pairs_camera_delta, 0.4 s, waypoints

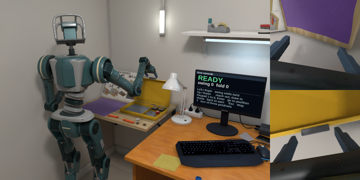R 149 -125 2068, 37 55 75, -83 -15 53, 85. L -489 26 2126, 29 63 73, -63 69 -35, 110. Base. Camera 813, -2 -95 -31

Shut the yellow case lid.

R: position x=+9 y=+12 z=+17 rotation rx=+0.1 ry=+0.0 rz=+0.0 | base forward=+0 left=+0 turn_left=+0.0
